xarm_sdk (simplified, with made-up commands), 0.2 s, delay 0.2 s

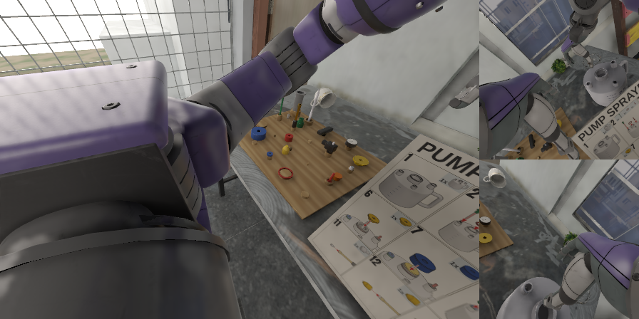R 708 67 258, 0 0 -100, 86 52 0, 71, tips 15 4 124, 23 90 126, 6 90 125, -10 40 66. L 518 177 339, 0 0 -100, -100 0 0, 96, tips 15 12 123, 21 -106 124, 4 -106 125, -13 -107 122. Base. Head 72 44. Camera 148 78 422, 22 68 -70, 95 -31 0
right.set_servo_cartesian([707.9, 67.2, 257.6, -180.0, 0.2, 121.1])
right.set_gripper_position(628)
right.move_thumb(15.2, 4.1, 124.3)
right.move_index(23.4, 90.2, 125.7)
right.move_middle(6.1, 90.0, 125.3)
right.move_ring(-9.9, 40.2, 65.8)
left.set_servo_cartesian([518.3, 176.7, 339.3, -180.0, 0.0, -90.0])
left.set_gripper_position(850)
left.move_thumb(15.1, 12.0, 123.1)
left.move_index(21.1, -105.7, 124.2)
left.move_middle(4.0, -106.2, 125.3)
left.move_ring(-12.5, -106.9, 121.5)
base.move(0.0, 0.0, 0.0)
head.move(72.0, 44.1)

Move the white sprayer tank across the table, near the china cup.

right.set_servo_cartesian([707.6, 47.3, 224.9, -180.0, 0.2, 105.5])
right.set_gripper_position(638)
right.move_thumb(15.3, 3.0, 124.2)
right.move_index(23.4, 90.6, 125.7)
right.move_middle(6.0, 90.4, 125.3)
right.move_ring(-9.9, 40.2, 66.0)
left.set_servo_cartesian([518.2, 176.4, 339.7, -180.0, 0.0, -90.0])
head.move(71.9, 44.0)
